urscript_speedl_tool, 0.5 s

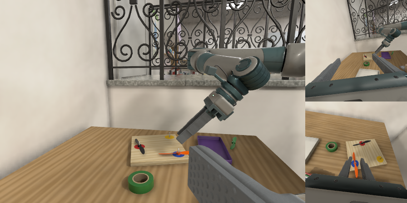R 88 199 489, -67 73 14, 21 0 98, 34. L -41 50 62, -21 7 98, 98 5 21, 128. Camera 277, 0 18 98, 100 1 0

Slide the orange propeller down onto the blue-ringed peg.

speedl(in_tool([0.000, -0.001, -0.089, 0.00, 0.00, 0.00]), a=5) # right
rq_move(188) # right
speedl(in_tool([0.000, 0.000, 0.000, 0.00, 0.00, 0.00]), a=5) # left
rq_move(0) # left
